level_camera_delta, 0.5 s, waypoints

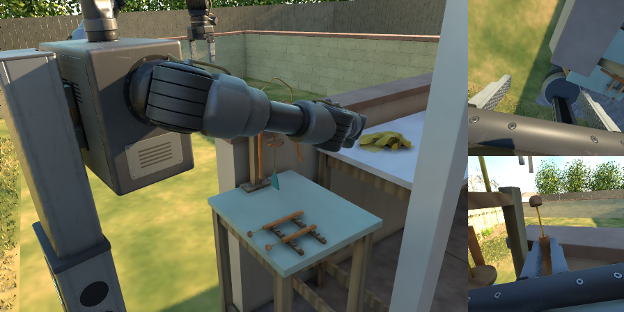R 181 365 1123, -75 -4 66, 66 -18 73, 15. L -130 161 1304, 0 100 0, 64 0 -77, 110. Base. Camera 631, -2 40 92, 100 5 0

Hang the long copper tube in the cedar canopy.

R463472500502496531485 L500500500 B500500500
